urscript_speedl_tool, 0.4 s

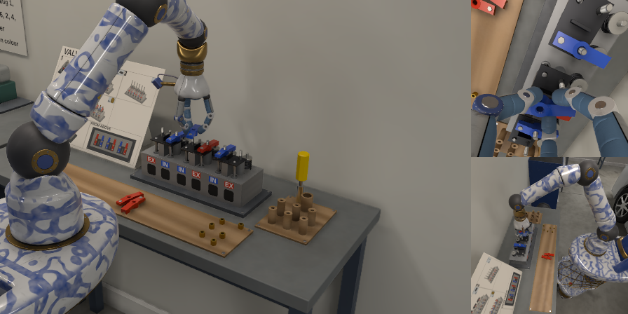R -94 565 1373, 0 100 -1, 61 1 79, 19, tips 0 -17 146, 11 6 146, -20 11 147. Base. Camera 737, 2 43 90, 100 -4 0

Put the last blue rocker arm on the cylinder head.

speedl(in_tool([0.039, 0.051, 0.017, 0.01, 0.00, 0.86]), a=5)
rq_move(248)
set_thumb([0.000, 0.000, 0.000])
set_index([0.000, 0.000, 0.000])
set_middle([0.000, 0.000, 0.000])
set_base([0.000, 0.000, 0.000])
